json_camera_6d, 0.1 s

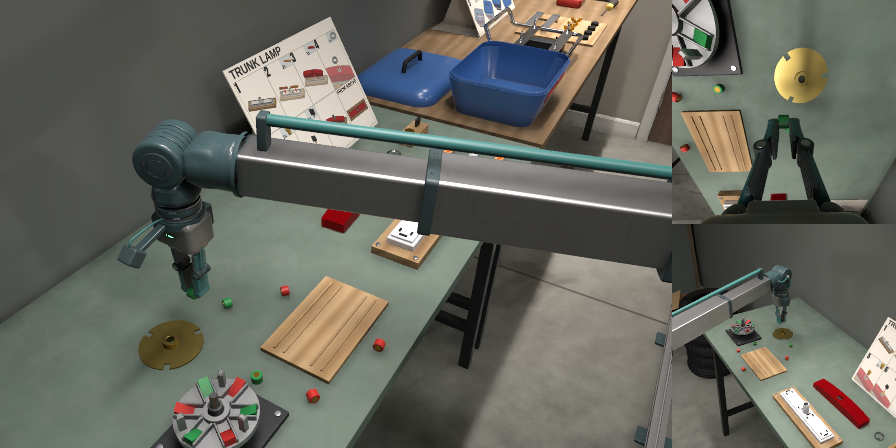R -217 91 884, 0 80 60, -86 -30 40, 13. Base. Camera 721, 0 -80 -60
{"arm": {"position": [-0.217, 0.091, 0.884], "rotation": [-0.504, 0.523, -0.687, -0.864, -0.304, 0.402], "gripper": 0.013}, "base": [0.000, 0.000, 0.000]}

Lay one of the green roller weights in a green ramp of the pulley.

{"arm": {"position": [-0.199, 0.137, 0.818], "rotation": [-0.506, 0.520, -0.688, -0.863, -0.303, 0.405], "gripper": 0.007}, "base": [0.000, 0.000, 0.000]}
